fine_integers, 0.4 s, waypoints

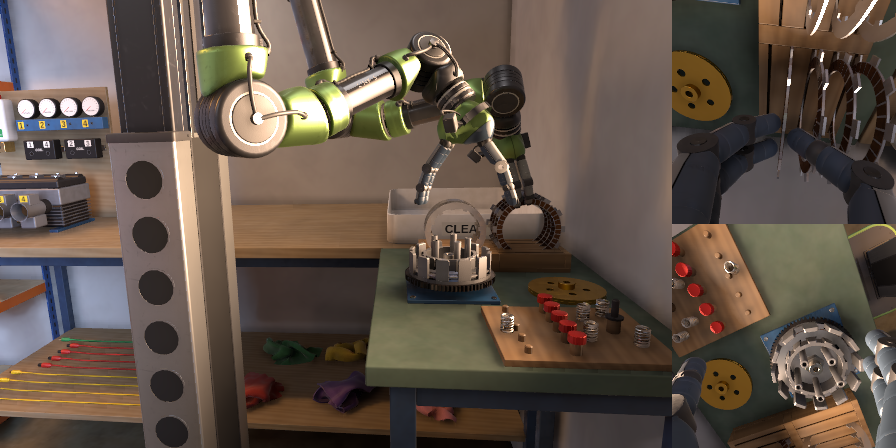R 404 -52 1042, 0 -11 -99, -94 34 -4, 126, tips 0 -75 146, 12 74 147, -12 74 147. L 549 181 998, 25 -3 -97, 0 100 -3, 6, tips 0 11 143, 12 -11 145, -12 -12 145. Base. Camera 296 -873 1167, -13 97 -20, 99 12 -3
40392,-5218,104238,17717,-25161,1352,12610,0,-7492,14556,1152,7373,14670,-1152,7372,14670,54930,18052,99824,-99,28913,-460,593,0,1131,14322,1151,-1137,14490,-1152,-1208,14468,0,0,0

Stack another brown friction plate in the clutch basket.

40327,-5238,104258,17715,-25164,1408,12610,0,-7483,14560,1152,7360,14675,-1151,7360,14675,54957,17992,99708,20,28791,-491,1161,0,1477,14518,1151,-1428,14695,-1151,-1400,14671,-44,-17,1
